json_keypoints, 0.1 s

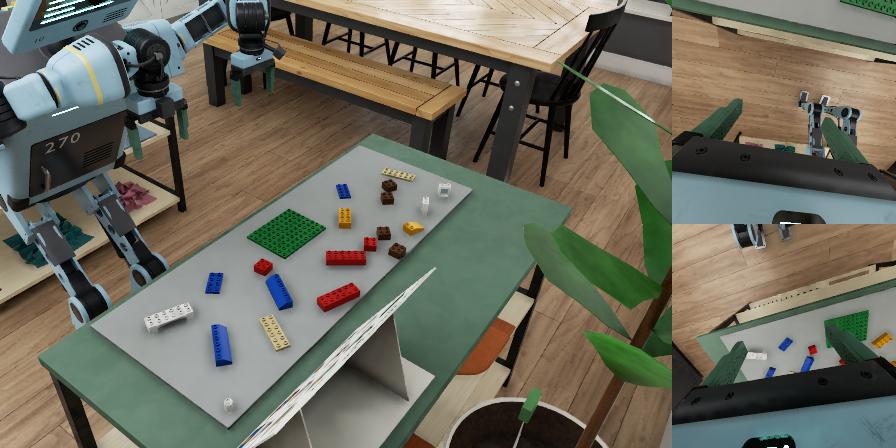R 429 16 293, 0 0 -100, 0 100 0, 110. L 323 396 250, 0 0 -100, 0 -100 0, 110. Base. Camera 1426 -634 938, -49 63 -60, 77 64 4
{"right": {"points": [429.1, 15.6, 413.1, 429.4, -49.2, 293.0, 429.4, 80.8, 293.2]}, "left": {"points": [322.5, 395.4, 369.5, 322.8, 330.7, 249.4, 322.7, 460.7, 249.7]}, "base": [0.0, 0.0, 0.000]}

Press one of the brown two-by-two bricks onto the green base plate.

{"right": {"points": [431.9, 17.6, 412.1, 431.8, -47.4, 292.1, 431.9, 82.6, 292.1]}, "left": {"points": [325.2, 397.3, 368.1, 325.2, 332.3, 248.0, 325.1, 462.3, 248.1]}, "base": [18.1, 14.8, 0.006]}
